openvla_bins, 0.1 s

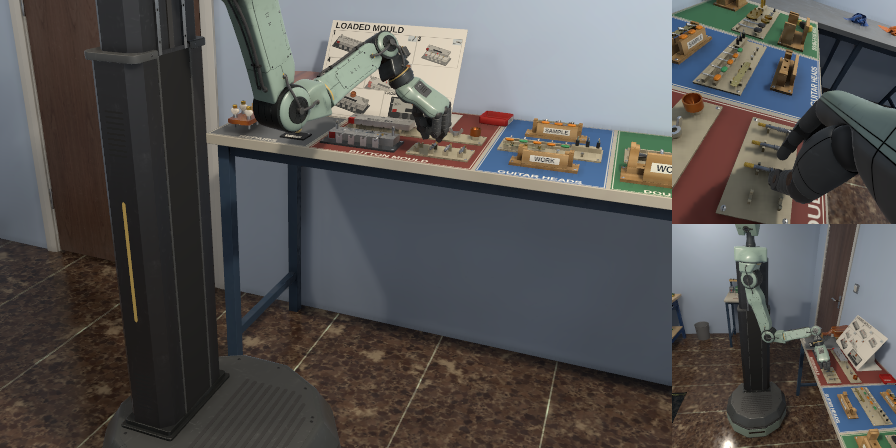R 245 -227 1810, 11 74 66, 85 28 -45, 6, tips 19 38 148, 21 74 150, 8 53 89, -13 48 79. Base. Camera 555, 2 -92 -40

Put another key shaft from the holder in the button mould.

127 134 131 128 128 128 14 128 128 128 128 128 128 128 128 128 128 128 128 128 128 128
